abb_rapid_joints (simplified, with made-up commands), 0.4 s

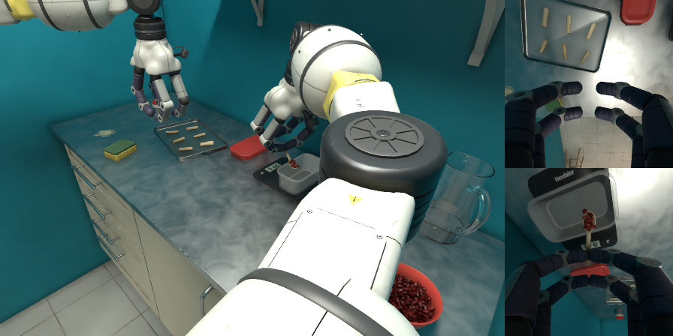R joints 99 -4 -91 42 104 -78 -114, 914 127 115, 13 29 -95, -94 35 -2, 0, tips 29 -14 210, 29 12 210, -29 11 210, -29 -11 210. L joints 119 50 -108 94 108 -93 127, 713 443 169, 0 0 -100, -7 -100 0, 25, tips 29 26 211, 29 -25 210, -29 -25 210, -29 25 210. Torso joints 586. Camera 223 -358 577, 63 54 -55, 66 -75 3
T_ROB_R: MoveAbsJ [98.9,-4.1,-91.3,41.8,103.8,-78.1,-114.2], v10, fine, tool0;
T_ROB_R: g_MoveTo 0.1;
T_ROB_R: Set_thumb [29.5,-14.0,210.3];
T_ROB_R: Set_index [29.5,11.7,210.2];
T_ROB_R: Set_middle [-29.5,10.7,210.0];
T_ROB_R: Set_ring [-29.5,-11.0,209.9];
T_ROB_L: MoveAbsJ [118.7,50.4,-108.1,93.8,108.0,-93.0,127.4], v10, fine, tool0;
T_ROB_L: g_MoveTo 25.2;
T_ROB_L: Set_thumb [29.5,25.6,210.6];
T_ROB_L: Set_index [29.5,-25.2,210.2];
T_ROB_L: Set_middle [-29.5,-25.2,210.3];
T_ROB_L: Set_ring [-29.5,25.2,210.3];
Set_torso [586.5];

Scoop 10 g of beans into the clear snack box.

T_ROB_R: MoveAbsJ [94.9,11.8,-87.2,63.6,104.7,-61.4,-110.4], v300, fine, tool0;
T_ROB_R: g_MoveTo 0.0;
T_ROB_R: Set_thumb [29.5,-12.2,208.8];
T_ROB_R: Set_index [29.5,8.5,208.6];
T_ROB_R: Set_middle [-29.5,7.2,208.5];
T_ROB_R: Set_ring [-29.5,-6.9,207.8];
T_ROB_L: MoveAbsJ [118.6,50.3,-108.2,93.7,108.1,-93.0,127.3], v10, fine, tool0;
T_ROB_L: g_MoveTo 25.4;
T_ROB_L: Set_thumb [29.5,25.4,210.9];
T_ROB_L: Set_index [29.5,-25.3,210.3];
T_ROB_L: Set_middle [-29.5,-26.3,210.4];
T_ROB_L: Set_ring [-29.5,26.2,210.4];
